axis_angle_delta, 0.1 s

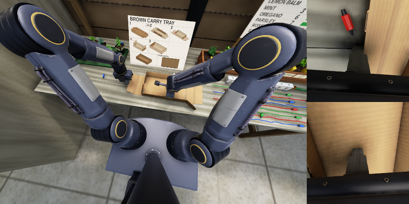R 393 -36 15, 35 0 -94, 94 0 35, 0. L 397 266 21, 0 -8 -100, 1 -100 8, 0. Base. Camera 27 12 642, 38 7 -92, 18 -98 0

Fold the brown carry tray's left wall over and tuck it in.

right position: 0.1 0.1 -1.1; rotation: 0.39 0.92 0.10 0.6
left position: 0.0 -1.3 1.3; rotation: -1.00 0.03 0.00 9.8; gripper: 0.0
base: 0.0 0.0 0.0
